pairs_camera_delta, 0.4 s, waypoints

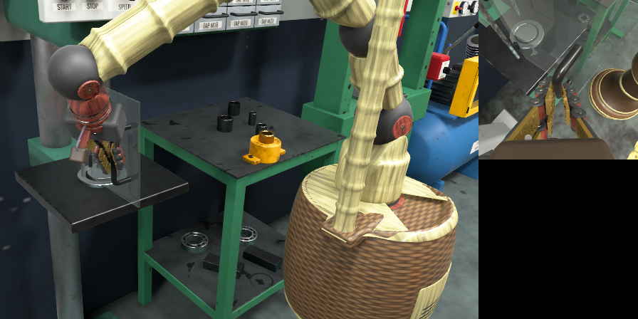R -254 4 949, -4 48 88, 99 11 -2, 11. Camera 667, 9 -90 -43

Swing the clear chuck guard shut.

position x=+45 y=-16 z=+42 rotation rx=+1.8 ry=-14.4 rz=-7.3 grip=-11
